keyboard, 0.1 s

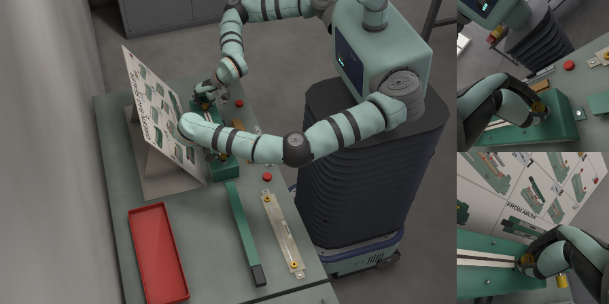R -106 1156 1175, 0 100 0, -95 0 32, 18, tips 13 24 105, 18 54 105, 3 54 105. L -44 1156 960, 0 100 -1, -75 0 -66, 18, tips 13 -24 105, 18 -54 106, 4 -54 105. Base. Camera 1245, -2 76 64, 100 3 0

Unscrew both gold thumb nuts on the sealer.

R> x4 middle 0 -1 0 L> x3 thumb 0 2 0 index 0 -3 0 middle 0 1 0
